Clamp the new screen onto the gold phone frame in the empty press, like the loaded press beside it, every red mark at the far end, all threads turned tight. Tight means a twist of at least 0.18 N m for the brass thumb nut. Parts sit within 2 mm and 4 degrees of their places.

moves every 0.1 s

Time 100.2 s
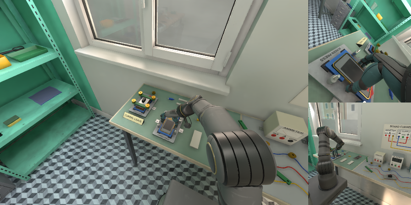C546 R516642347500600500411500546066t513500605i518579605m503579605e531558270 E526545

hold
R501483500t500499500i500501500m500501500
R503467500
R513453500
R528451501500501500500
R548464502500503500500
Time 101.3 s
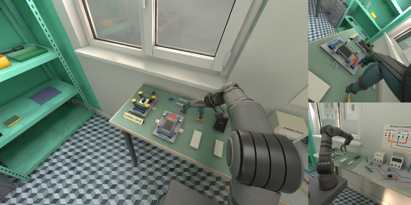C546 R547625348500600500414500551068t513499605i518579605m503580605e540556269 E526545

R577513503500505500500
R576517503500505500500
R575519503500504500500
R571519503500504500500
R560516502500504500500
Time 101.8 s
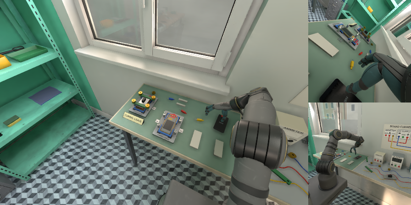C546 R578632349499600500417500556068t513499605i518579605m503580605e551565281 E526545

R546512501
R527507501
R513503500
hold
hold
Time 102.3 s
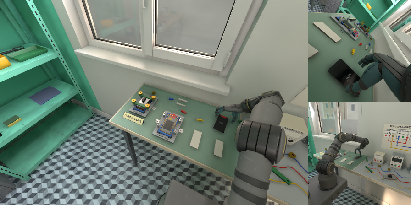C546 R590635349499600500419499558068t513499605i518579605m503580605e558571284 E526545

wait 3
R500499500
hold
hold
R500511501
R499523501e498507507
R499530500
R500527500
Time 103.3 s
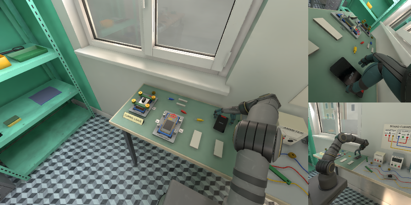C546 R590641349499600500419500558068t513499605i518579605m503580605e558572286 E526545

R501517499
hold
R500502500
hold
hold
Rt500505500i500494500m500495500
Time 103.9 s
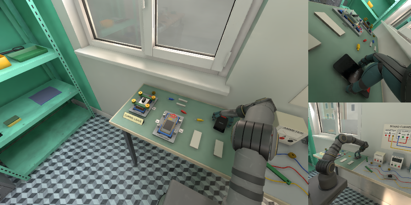C546 R590645349500600500419500558068t513499605i518579605m503580605e558574287 E526545

hold
Ri500494500
Rt500504500i500496500m500495500
Rt500501500i500499500m500499500
Rt500504500i500497500m500499499
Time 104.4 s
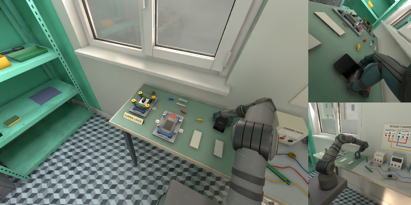C546 R590645349500600500419500558055t513504605i518572605m503573606e558574287 E526545

Rt500504500i500497500m500499500
hold
R501494499t500504500i500497500
R501485499i500496500m500498500
R492474499
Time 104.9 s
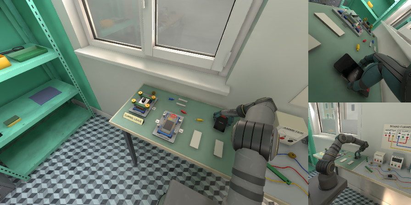C546 R590644349500600500419500558053t513506604i518571605m504572605e558573286 E526545

R478465499500499500500
R460463498500498500500t500504500
R445468497500497500500
R436474496500496500500e467473475
R432479496500496500500e468476474
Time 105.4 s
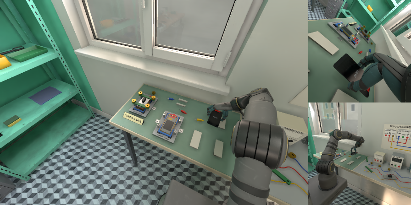C546 R574630349500600500417500556053t513506604i518571605m504572605e549563279 E526545

R430482496500496500500
R430486496500496500500
R429490496499496501500
R429494496499495501500
R429497496500495501500
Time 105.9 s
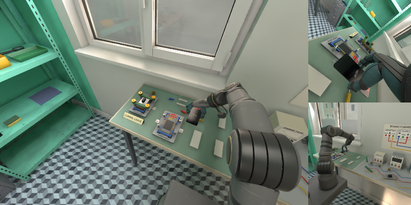C546 R545625348500600500414500551053t513506604i518571605m504572605e539556268 E526545

R429499496500496500500
R434507496500496500500
R442520497500497500500
R458530498e485505505
R476534499
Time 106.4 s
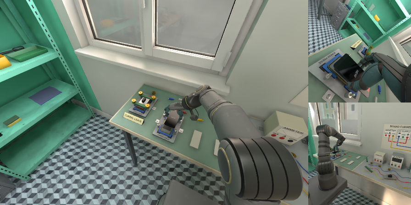C546 R518630347500600500412500547053t513506604i518571605m504572605e534555265 E526545

R491527499
R499516499
hold
R501501500
hold
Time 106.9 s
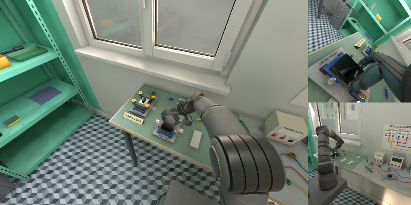C546 R516637347500600500412500547053t513506604i518571605m504572605e532556267 E526545

hold
R501503500t501504500
R501506500500501500500
R501509500
R501508500
hold
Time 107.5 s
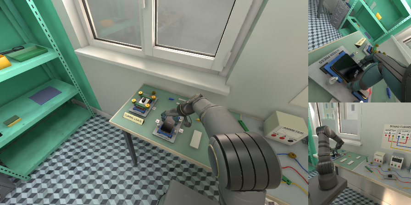C546 R516640347500600500412500547053t513506604i518571605m504572605e532557268 E526545

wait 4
Rt500503500i499497500m500499500
Rt500501500i500499500m500499500
Rt500499500i500501500m500501500
Rt500499500i500502500m500502500
Rt500498500i500502500m500503500
Rt500497500i500503500m500503500
